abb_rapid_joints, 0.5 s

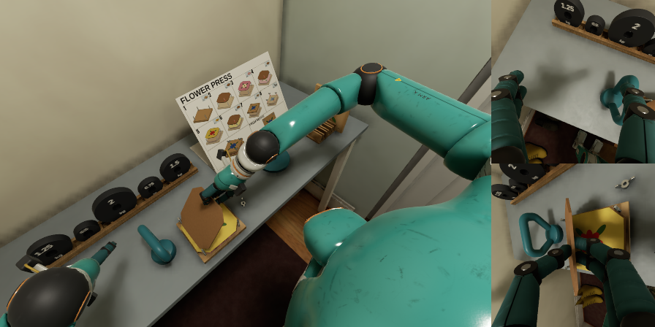R joints 89 36 -80 108 -119 48 12, 434 123 942, 27 58 -77, 7 -81 -58, 0, tips 0 -9 145, 12 7 145, -12 7 146. L joints 6 86 10 136 -122 88 -17, 391 430 1001, 51 27 -82, 46 -89 -1, 126, tips 0 75 145, 12 -74 147, -12 -74 147. Torso joints 479. Base. Camera 99 184 1483, 55 -30 -78, -56 -83 -7
T_ROB_R: MoveAbsJ [89.4,35.6,-79.6,108.4,-119.0,48.5,12.1], vmax, fine, tool0;
T_ROB_R: g_MoveTo 0.0;
T_ROB_R: Set_thumb [0.0,-9.2,144.7];
T_ROB_R: Set_index [11.5,6.7,145.4];
T_ROB_R: Set_middle [-11.5,6.5,145.7];
T_ROB_L: MoveAbsJ [6.4,85.8,9.5,135.9,-122.5,87.8,-17.0], vmax, fine, tool0;
T_ROB_L: g_MoveTo 126.1;
T_ROB_L: Set_thumb [0.0,75.1,145.5];
T_ROB_L: Set_index [11.5,-74.1,146.5];
T_ROB_L: Set_middle [-11.5,-74.1,146.5];
Set_torso [478.6];
Set_base [0.0,0.0,0.0];

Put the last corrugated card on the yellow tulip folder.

T_ROB_R: MoveAbsJ [81.6,36.9,-80.1,106.0,-120.5,42.9,12.4], vmax, fine, tool0;
T_ROB_R: g_MoveTo 8.0;
T_ROB_R: Set_thumb [0.0,-13.7,145.2];
T_ROB_R: Set_index [11.5,11.0,145.8];
T_ROB_R: Set_middle [-11.5,10.7,146.0];
T_ROB_L: MoveAbsJ [6.3,85.8,9.7,135.9,-122.4,87.8,-17.0], vmax, fine, tool0;
Set_base [-0.3,0.0,0.0];
